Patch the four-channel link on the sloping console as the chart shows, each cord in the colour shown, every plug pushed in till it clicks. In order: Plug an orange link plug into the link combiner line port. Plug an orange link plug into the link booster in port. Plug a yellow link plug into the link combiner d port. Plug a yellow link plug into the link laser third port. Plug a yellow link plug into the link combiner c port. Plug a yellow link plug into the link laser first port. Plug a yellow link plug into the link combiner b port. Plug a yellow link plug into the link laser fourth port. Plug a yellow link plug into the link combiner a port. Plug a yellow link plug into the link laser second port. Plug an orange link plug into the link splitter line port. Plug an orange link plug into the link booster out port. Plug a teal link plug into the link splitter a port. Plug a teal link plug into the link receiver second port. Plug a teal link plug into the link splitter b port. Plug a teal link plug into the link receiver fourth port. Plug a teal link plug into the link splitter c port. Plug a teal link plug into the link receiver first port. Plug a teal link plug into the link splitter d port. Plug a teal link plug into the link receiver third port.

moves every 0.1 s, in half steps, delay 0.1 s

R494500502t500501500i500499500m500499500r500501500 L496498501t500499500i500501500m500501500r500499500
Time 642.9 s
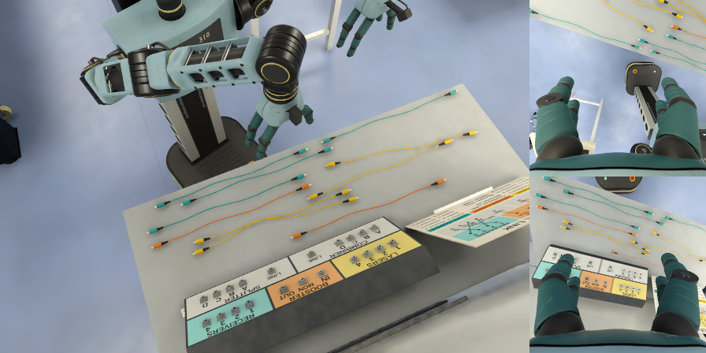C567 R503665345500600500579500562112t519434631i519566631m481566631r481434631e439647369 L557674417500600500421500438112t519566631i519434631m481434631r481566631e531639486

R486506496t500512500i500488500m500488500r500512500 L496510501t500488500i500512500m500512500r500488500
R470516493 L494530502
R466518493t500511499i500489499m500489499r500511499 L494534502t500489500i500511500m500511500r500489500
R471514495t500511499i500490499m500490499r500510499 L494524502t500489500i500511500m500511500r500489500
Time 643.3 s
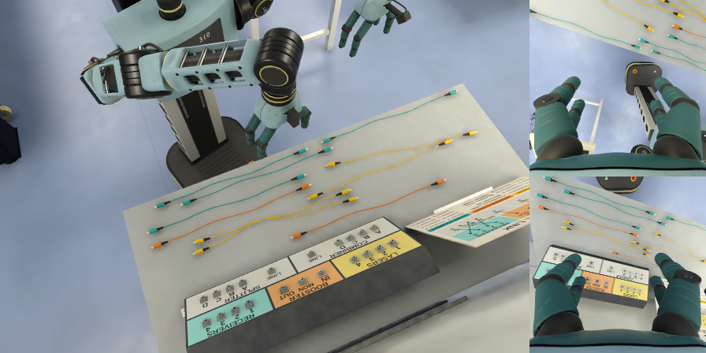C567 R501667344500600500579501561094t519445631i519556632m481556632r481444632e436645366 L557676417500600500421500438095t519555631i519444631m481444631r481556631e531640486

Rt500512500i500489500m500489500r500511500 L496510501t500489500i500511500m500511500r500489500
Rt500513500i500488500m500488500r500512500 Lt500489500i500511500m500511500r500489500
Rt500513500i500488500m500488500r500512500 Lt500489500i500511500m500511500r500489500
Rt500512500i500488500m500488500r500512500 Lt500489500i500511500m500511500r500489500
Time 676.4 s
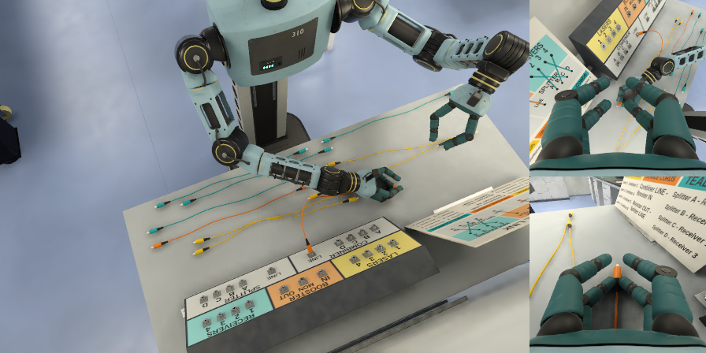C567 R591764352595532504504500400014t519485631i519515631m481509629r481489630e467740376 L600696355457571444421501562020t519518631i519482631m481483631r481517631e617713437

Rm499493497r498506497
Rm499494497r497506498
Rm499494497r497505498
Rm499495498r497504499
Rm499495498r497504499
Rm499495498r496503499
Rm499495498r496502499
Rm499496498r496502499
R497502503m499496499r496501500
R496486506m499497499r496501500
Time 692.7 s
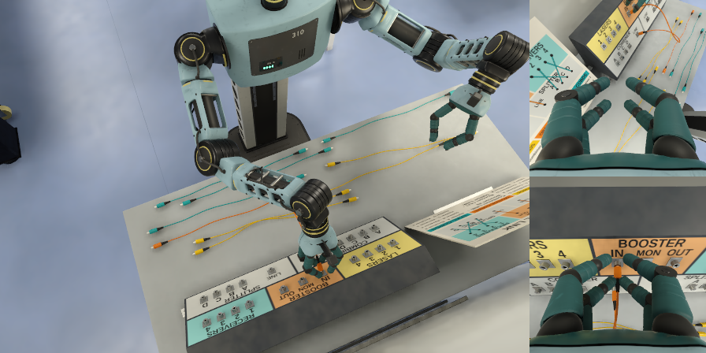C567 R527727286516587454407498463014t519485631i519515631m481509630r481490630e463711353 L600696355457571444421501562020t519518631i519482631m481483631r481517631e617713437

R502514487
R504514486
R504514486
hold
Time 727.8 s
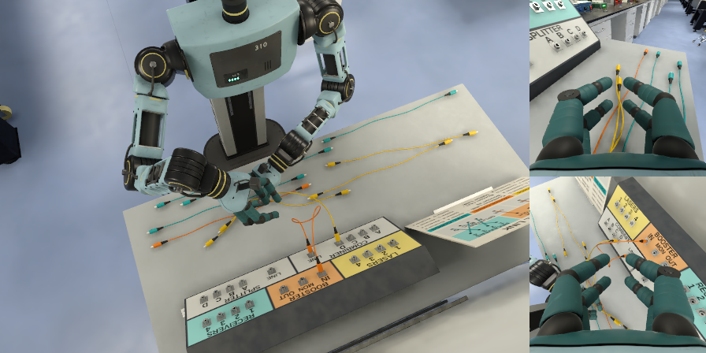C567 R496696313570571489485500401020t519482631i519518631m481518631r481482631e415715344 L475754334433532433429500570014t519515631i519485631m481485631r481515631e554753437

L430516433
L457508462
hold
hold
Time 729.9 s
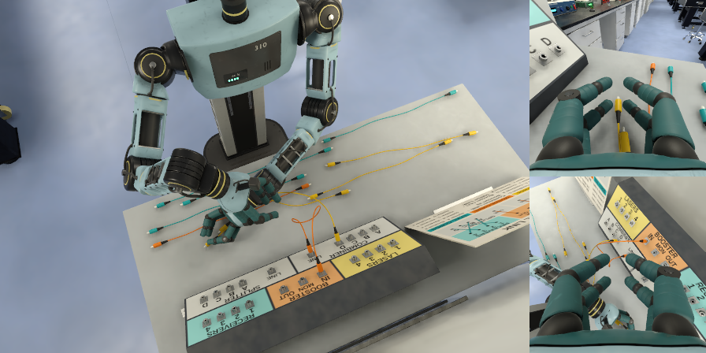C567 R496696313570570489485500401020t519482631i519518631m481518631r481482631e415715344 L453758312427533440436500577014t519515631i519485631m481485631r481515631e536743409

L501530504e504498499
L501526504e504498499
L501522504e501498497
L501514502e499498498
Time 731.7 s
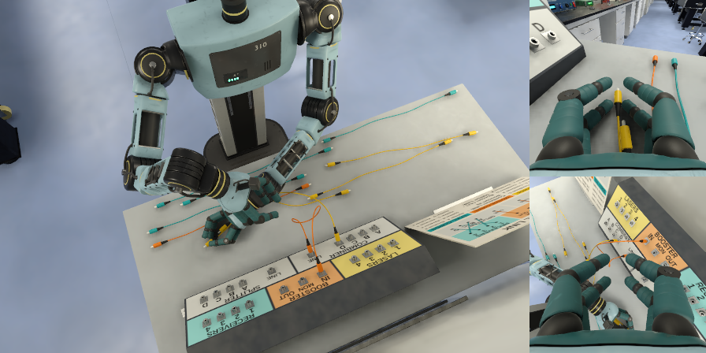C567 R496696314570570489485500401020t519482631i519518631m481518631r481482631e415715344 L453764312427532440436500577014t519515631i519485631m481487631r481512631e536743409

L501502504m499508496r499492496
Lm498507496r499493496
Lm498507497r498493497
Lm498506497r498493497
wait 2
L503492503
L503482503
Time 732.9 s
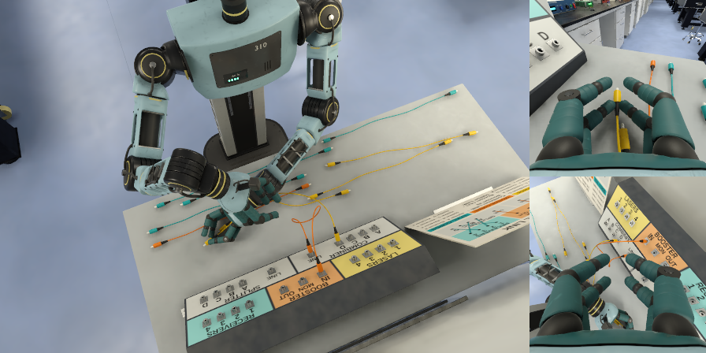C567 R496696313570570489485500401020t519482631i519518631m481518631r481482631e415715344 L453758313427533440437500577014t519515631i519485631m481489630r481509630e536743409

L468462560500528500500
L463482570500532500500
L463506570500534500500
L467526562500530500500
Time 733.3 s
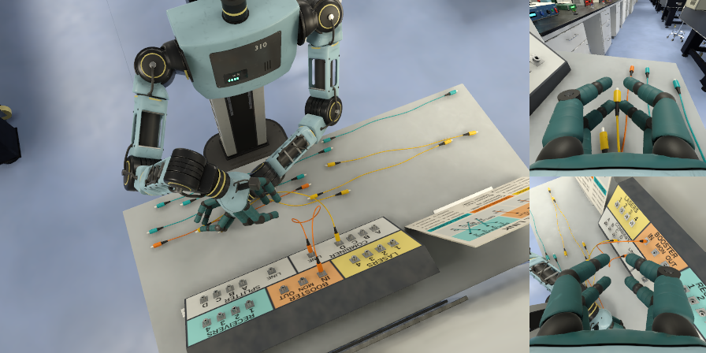C567 R496696313570570489485500401020t519482631i519518631m481518631r481482631e415715344 L448753322419533451448500586014t519515631i519485631m481489630r481509630e539743409

L479538543500522500500
L490542525
L498538511
L499534504
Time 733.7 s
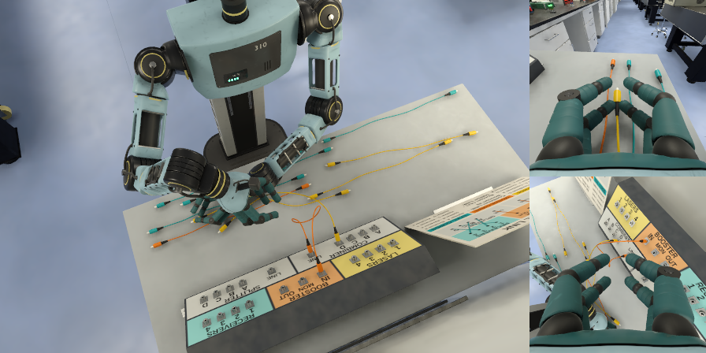C567 R496696313570570489485500401020t519482631i519518631m481518631r481482631e415715344 L445758328414533460458500591014t519515631i519485631m481489630r481509630e539744410

L501524504
L501518502
hold
hold
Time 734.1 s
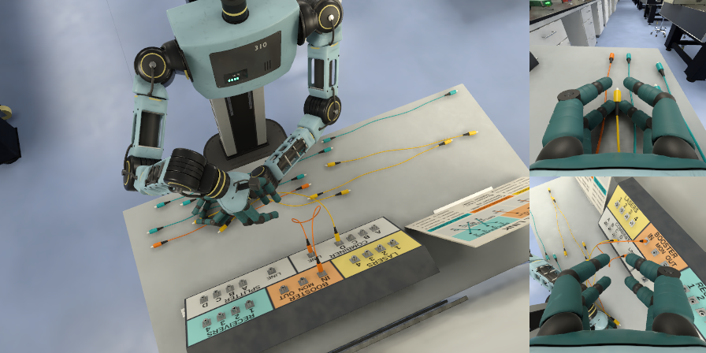C567 R496696313570570489485500401020t519482631i519518631m481518631r481482631e415715344 L444763328414533461459500591014t519515631i519485631m481489630r481509630e538744411

hold
hold
hold
hold
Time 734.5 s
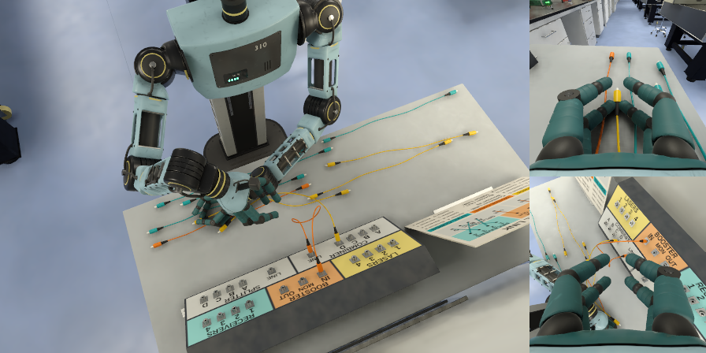C567 R496696313570570489485500401020t519482631i519518631m481518631r481482631e415715344 L444764328414533461459500591014t519515631i519485631m481489630r481509630e538744411

Lm500504498r500496498
Lm500501500r500499500
Lt500501500m500499500r500501500
L501496504
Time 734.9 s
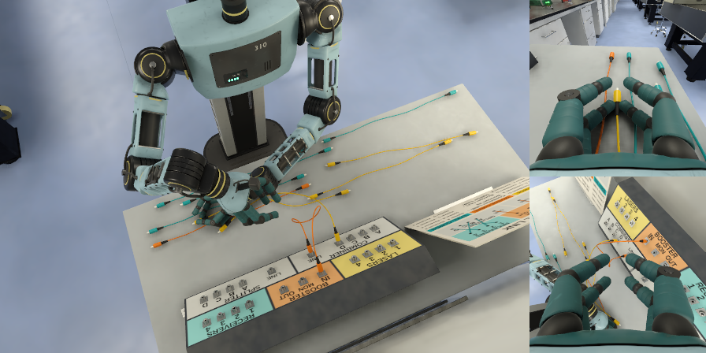C567 R496696313570570489485500401020t519482631i519518631m481518631r481482631e415715344 L444763328414533461459500591014t519515631i519485631m481489630r481510630e538744411

L501486504
L503474503500498500500
L515456499500492500500e522494497
L532448495500484500500r500501500
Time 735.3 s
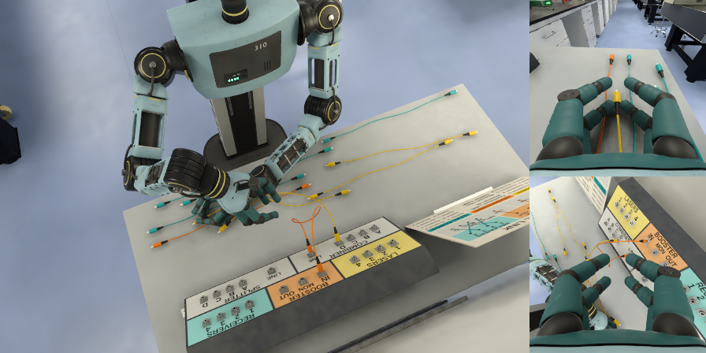C567 R496696313570570489485500401020t519482631i519518631m481518631r481482631e415715344 L445761328414533461458500591015t519516631i519485631m481488630r481511630e538744411

L554456490498472501500m500499501r500503501
L571472484499464503500t500499500m500498501
L580486481499458503500m500498501r500503501
L578498481498458501500
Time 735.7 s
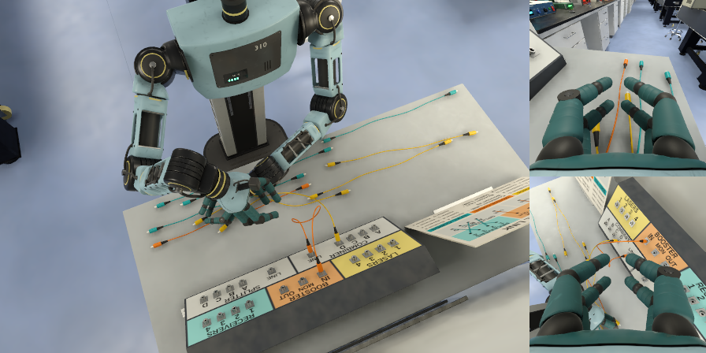C567 R496696313570570489485500401020t519482631i519518631m481518631r481482631e415715344 L453755326421533448445500583014t519515631i519485631m481487631r481513630e543745414

L561508487500466500500m500498500
L542516492500476500500
L522514497m500499500r500501500
hold
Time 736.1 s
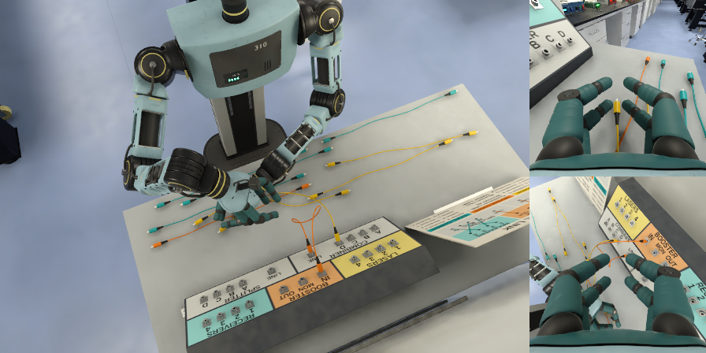C567 R496696314570570489485500401020t519482631i519518631m481518631r481482631e415715344 L463756323431533435431500573014t519515631i519485631m481485631r481514631e544750421

hold
hold
hold
L499512503
L499526504
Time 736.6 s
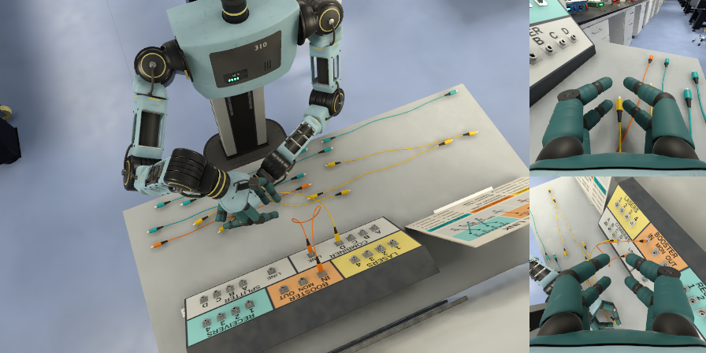C567 R496696313570570489485500401020t519482631i519518631m481518631r481482631e415715344 L464757323432533434430500571014t519515631i519485631m481485631r481515631e543750423

L499532504
L501530504
L501524504
L501520502
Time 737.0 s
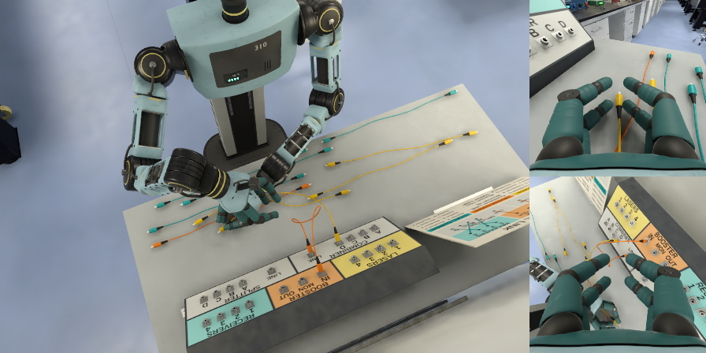C567 R496696313570570489485500401020t519482631i519518631m481518631r481482631e415715344 L463761323432532434430500571014t519515631i519485631m481485631r481515631e543751423

hold
L501506502
hold
hold
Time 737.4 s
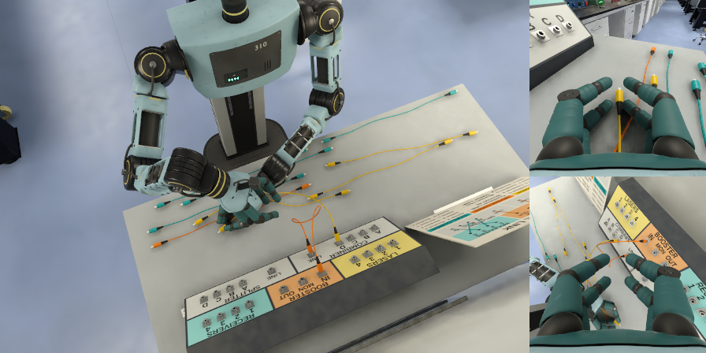C567 R496696314570570489485500401020t519482631i519518631m481518631r481482631e415715344 L463764323432532434430500571014t519515631i519485631m481485631r481515631e543751423

Lm500500501r500500501
Lm500510498r500490498
Lm500515493r500485493
Lm500514493r500486493
Lm499508496r499492496
Lm498507497r498493497
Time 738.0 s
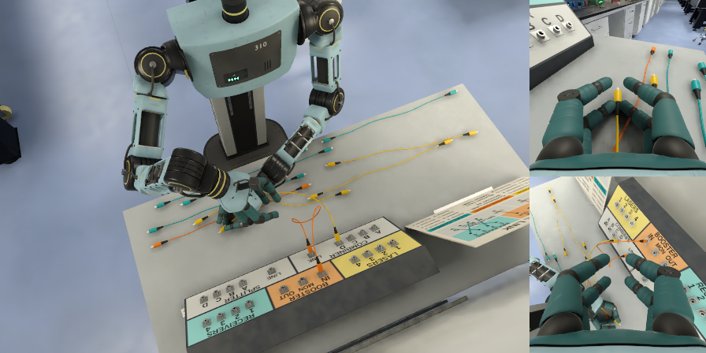C567 R496696314570570489485500401020t519482631i519518631m481518631r481482631e415715344 L463764323432532434430500571014t519515631i519485631m481490629r481510629e543751423

Lm498507497r498493497
Lm498507497r498493497
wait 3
L501482502
L503458503
L506418506500498500500
L512388515501494497500
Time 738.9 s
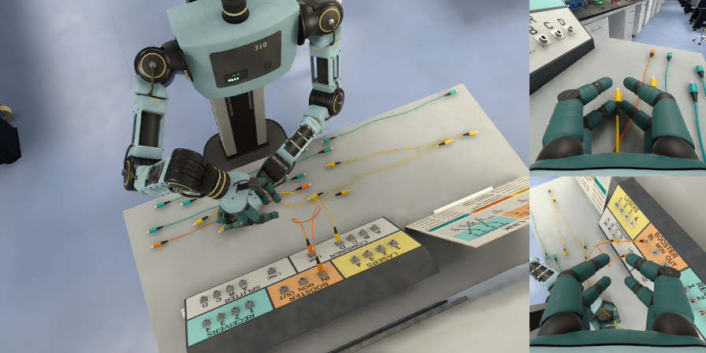C567 R496696313570570489485500401020t519482631i519518631m481518631r481482631e415715344 L464760323433533434430500571014t519515631i519485631m481490629r481510629e543751423

L521366529505488496500e487502500
L531358542508480493500e482502498
L540356554512474492500e478498493
L546358558514470491500
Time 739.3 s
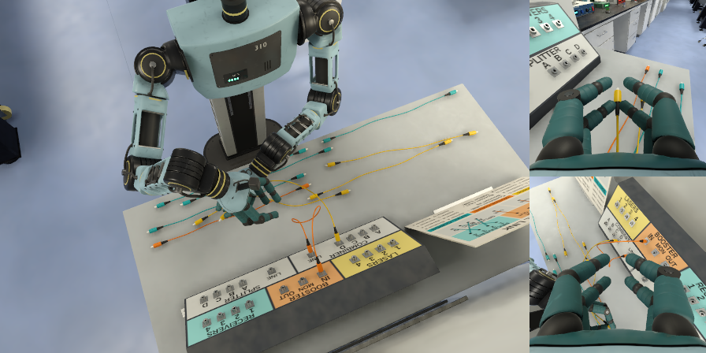C567 R496696313570570489485500401020t519482631i519518631m481518631r481482631e415715344 L467740328438537431425500567014t519515631i519485631m481490629r481510629e541751424

L553358560514468491500
L562362557516466490500
L581370546518460492500
L600382533522456490500
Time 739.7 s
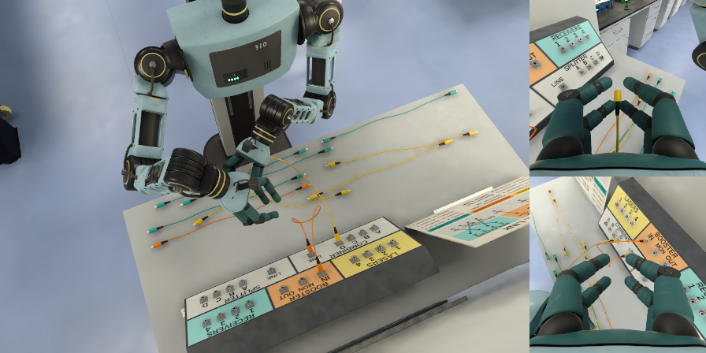C567 R496696314570570489485500401020t519482631i519518631m481518631r481482631e415715344 L474720336450544425416499555014t519515631i519485631m481490629r481510629e537749419

L621402513523452492500e506436407
L635422498525450493500e529430412
L642440483524450496500e538432426
L645456471524452496500e539440442
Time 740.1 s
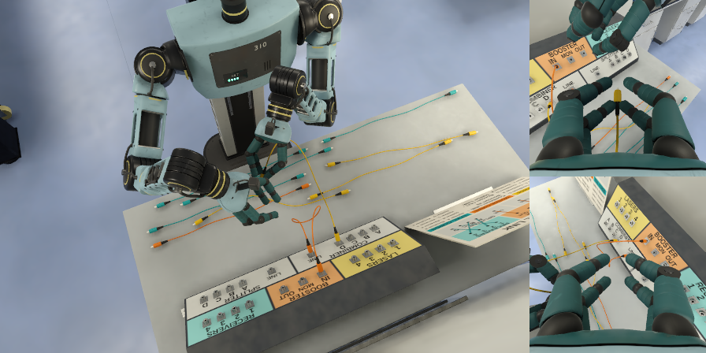C567 R496696313570570489485500401020t519482631i519518631m481518631r481482631e415715344 L493704338472555421405498532014t519515631i519485631m481490629r481510629e535741406

L643470465522454497500e575434453
L643478461522454497500e615424465
L644484457522454497500e629418476
L643490455523454498500e616420487
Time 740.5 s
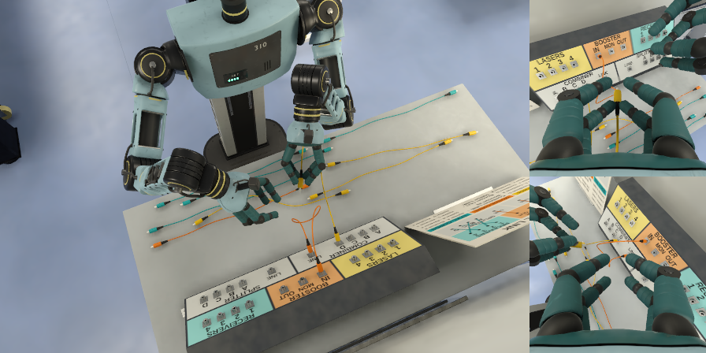C567 R496696313570570489485500401020t519482631i519518631m481518631r481482631e415715344 L519698332495567426400497504014t519515631i519485631m481490629r481510629e546730398

L639502448523456500500e601422497
L630518440523458500500e585426502
L614544427526462502500e558442501
L596570418527468505500
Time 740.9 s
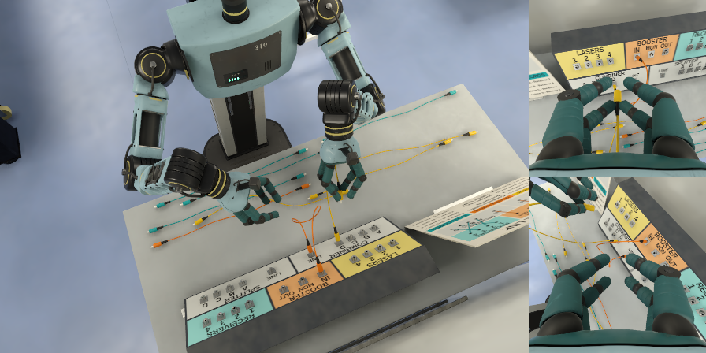C567 R496696314570570489485500401020t519482631i519518631m481518631r481482631e415715344 L541700323512576437402499479014t519515631i519485631m481490629r481510629e564717396

L574592413528474507500
L551602415525480506500
L533590429518486504500
L518570449514492504500
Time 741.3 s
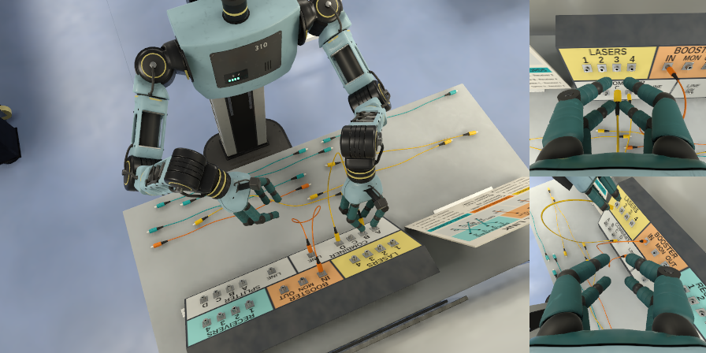C567 R496696313570571489485500401020t519482631i519518631m481518631r481482631e415715344 L552712310517585451406499466014t519515631i519485631m481490629r481510629e565712394

L509544471
hold
hold
hold
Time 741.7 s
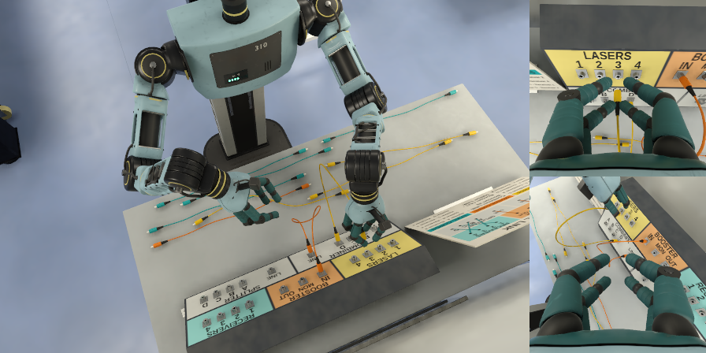C567 R496696314570571489485500401020t519482631i519518631m481518631r481482631e415715344 L555721304518589457407500462014t519515631i519485631m481490629r481510629e562711392

L499500503
hold
hold
hold
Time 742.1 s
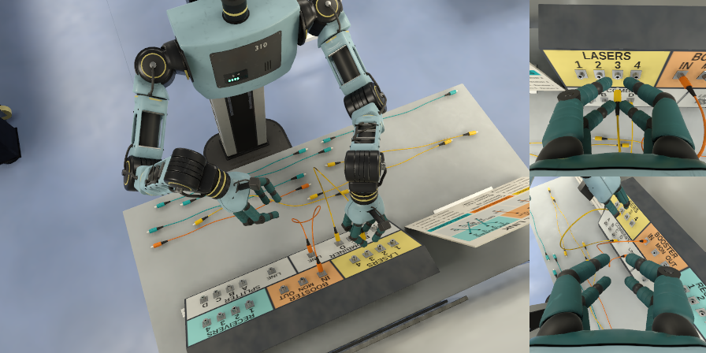C567 R496696313570571489485500401020t519482631i519518631m481518631r481482631e415715344 L555722303518588457407500463014t519515631i519485631m481490629r481510629e562711392

hold
L503504497
L505510490497500499500
L507514485
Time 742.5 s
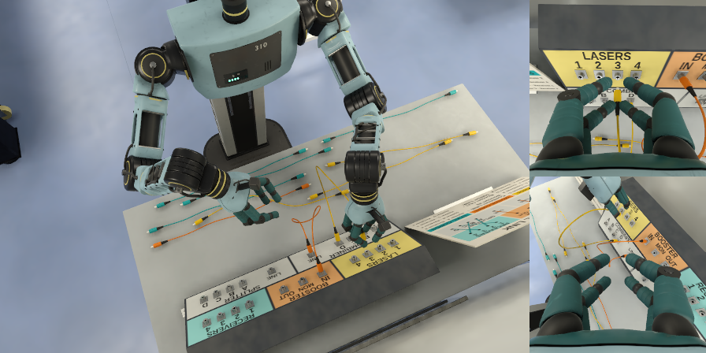C567 R496696314570570489485500401020t519482631i519518631m481518631r481482631e415715344 L555722303518588457407500463014t519515631i519485631m481490629r481510629e562711392

L507516483496502499500
L507516485
L506514487
L507514489
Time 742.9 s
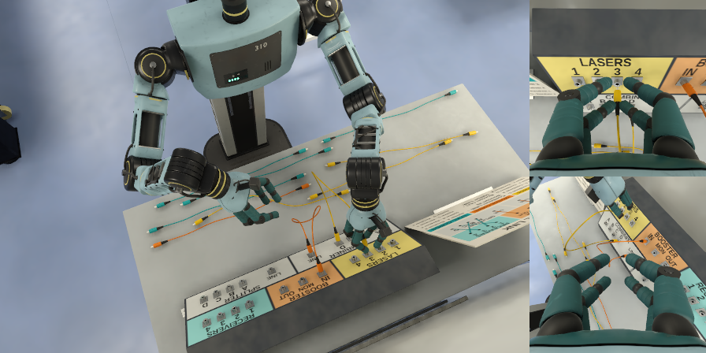C567 R496696313570571489485500401020t519482631i519518631m481518631r481482631e415715344 L556725300518588455407500463014t519515631i519485631m481490629r481510629e561711392

L504512488
L507512489
L506512487
L508514487
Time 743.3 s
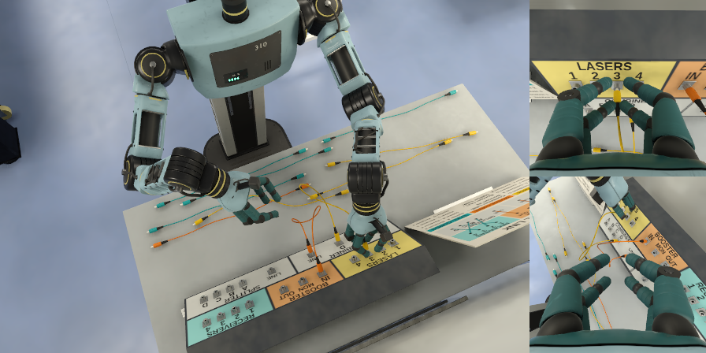C567 R496696314570570489485500401020t519482631i519518631m481518631r481482631e415715344 L557726298518588455407500463014t519515631i519485631m481490629r481510629e560711391

L507516485
L508518487
L508518487m500506498
L507516489
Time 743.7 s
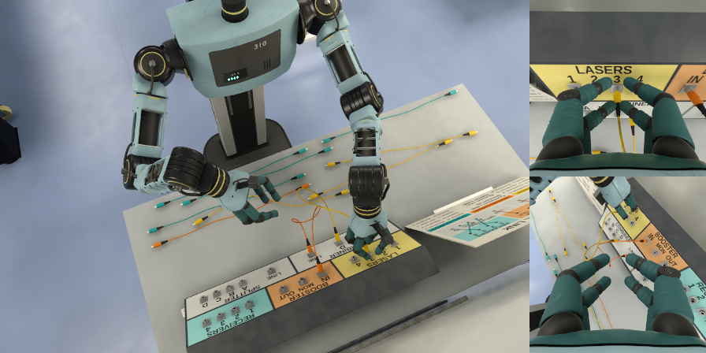C567 R496696314570570489485500401020t519482631i519518631m481518631r481482631e415715344 L557728297517588455407500463014t519515631i519485631m481491628r481510628e559710390

L506512492
L502506499
L500500506
L501498508
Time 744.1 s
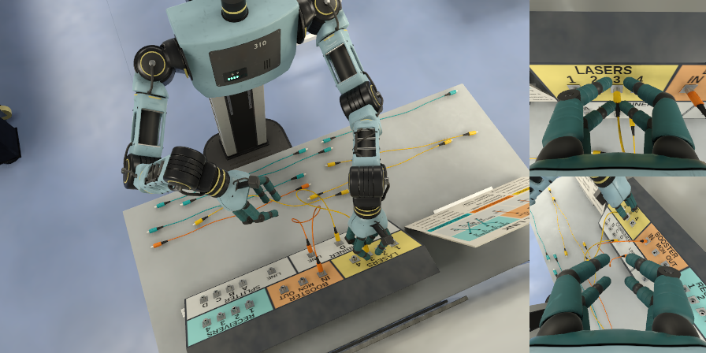C567 R496696314570570489485500401020t519482631i519518631m481518631r481482631e415715344 L557728297517588455407500463014t519515631i519485631m481490628r481510628e559709390

hold
hold
hold
hold
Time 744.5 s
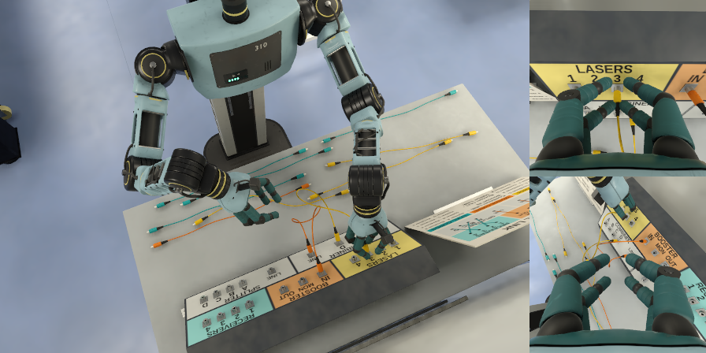C567 R496696313570570489485500401020t519482631i519518631m481518631r481482631e415715344 L557727297518588455407500463014t519515631i519485631m481490629r481510629e560711391

hold
R507508519499496498500t500502499i500496499m500498499r500503499 L499498504m500503499r500496499
R514518540500492494500t500509497i500486495m500488496r500513496 L498494507m500499500r500500499
R526534574502484487500t500503499i500495498m500496499r500504499 L493476517t500502500i500498500m500498500r500502500
R535546602502478480500t500509497i500486494m500486495r500513495 L486450534t500503500i500497500m500498500r500503500e515492506
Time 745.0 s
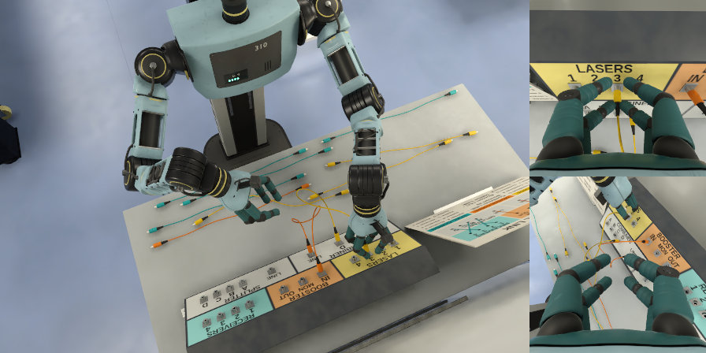C567 R497697316571570490486500401013t519485630i519514630m481515630r481486630e415717345 L557727297518587455407500463014t519515631i519485631m481489629r481510629e560711391

R543558625503474478500t500499501i500500501m500500501r500500501 L477416561496508499500m500498500r500502500
R549564635502472476500t500505498i500492497m500492497r500508497 L470390584490518497500t500502500m500497501r500503501
R553570640503470473500t500495502i500509504m500508503r500492503 L468374602486532496500m500496502r500504502
R555574640503468472500t500495502m500507503 L476374614482542496500m500496502r500504502e566490538
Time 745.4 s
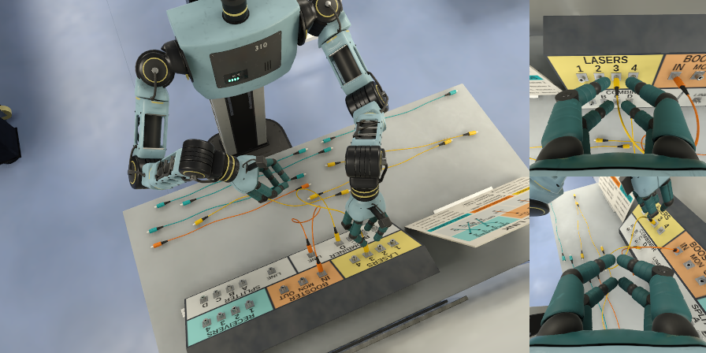C567 R504705333579561500499502400000t519490629i519506628m481508628r481492628e413729352 L554716305517586452406499467019t519518631i519483631m481487629r481513629e564711393

R555584633505468471500 L503394620480558498500e601480567
R556592626505468471500 L536422621480574498500r500502500e624482601
R558606611505468471500 L570452616482584502500m500498500e619498624
R558620594503470472500 L594476605484588503500r500501500e594514626
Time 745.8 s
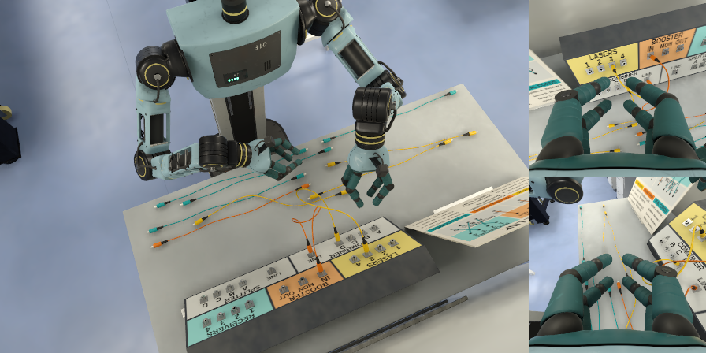C567 R511716352586550513514502401012t519485631i519514631m481514631r481486630e411742366 L552700320506580441401499489020t519518631i519482631m481484631r481516631e578709402

R548632572502474476500 L605488595485588505500m500499500
R537636551502480480500 L603496585485584505500
R519618530 L587498567487570505500
R508590516 L564498552491552503500e521498548
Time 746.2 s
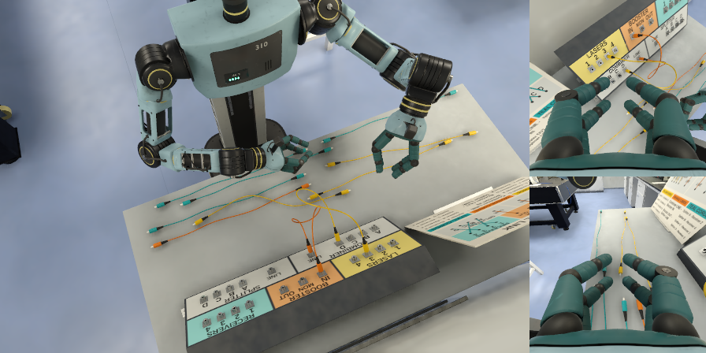C567 R522738368589535530531500405013t519485631i519515631m481514631r481485631e409750381 L568695338471574439409499542020t519518631i519482631m481482631r481518631e591712422

R500556506 L538498531494532502500e514492527
hold
hold
hold
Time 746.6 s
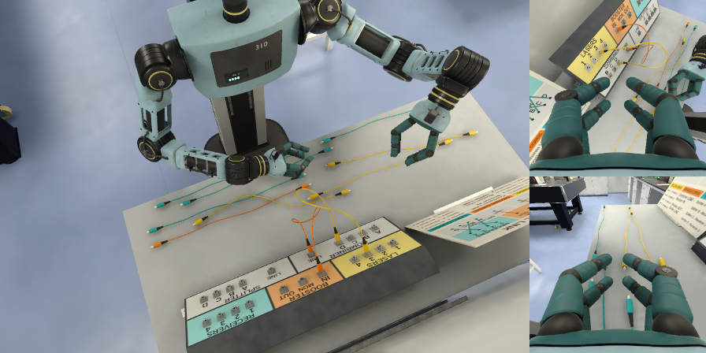C567 R523750370589533532534500406013t519485631i519515631m481514631r481485631e407751386 L576695345456570444421500562020t519518631i519482631m481482631r481518631e594712428

hold
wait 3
R496498499 L496500501
L496500499
R496498499
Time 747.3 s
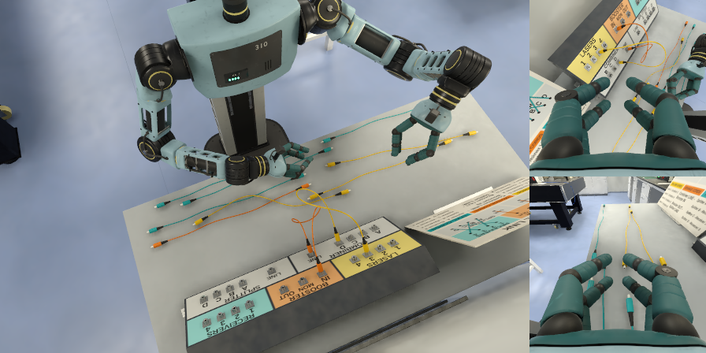C567 R523750370589533532534500406013t519485631i519515631m481514631r481485631e407751386 L576695345456571445422500562020t519518631i519482631m481482631r481518631e594712428

hold
hold
hold
B500504500
B500516500
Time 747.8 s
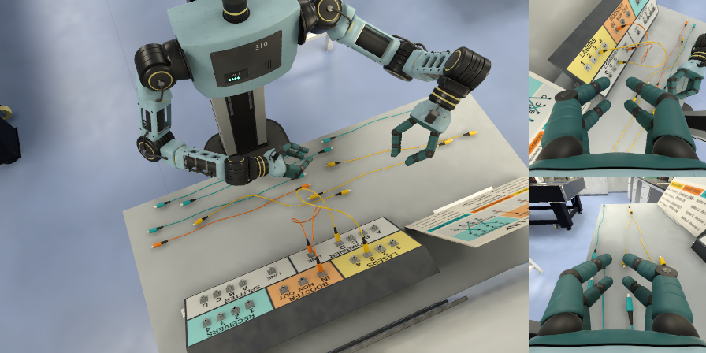C567 R522750370589533532533500406013t519485631i519515631m481514631r481485631e407751386 L576696345456571445422500562020t519518631i519482631m481482631r481518631e594712428

R501500502 B500530500
B500538500
B499537500
B499527500
